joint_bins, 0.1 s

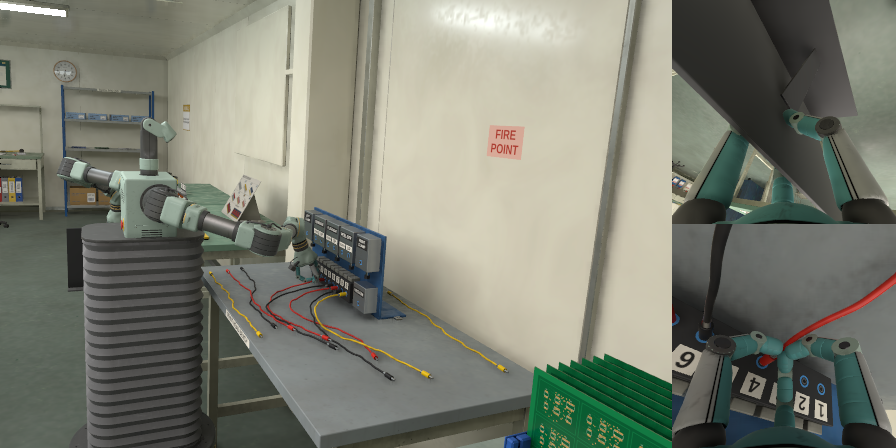R joints 73 36 -80 94 85 -92 -9, 609 -184 39, 39 2 -92, -10 100 -2, 2, tips 0 -10 132, 6 7 130, -5 5 132. L joints 78 147 -106 112 -122 68 -136, -65 678 51, -2 25 -97, 3 -97 -25, 0, tips 0 7 146, 5 -6 146, -4 -6 145. Torso joints 373. Base. Camera -179 -2113 650, 40 90 -18, 91 -40 6

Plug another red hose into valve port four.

128 127 128 127 127 129 127 16 128 128 128 128 128 128 128 128 128 128 128 128 128 128 128 128 103 128 128 128 128 128 128 128 128 128 128 128 128 128
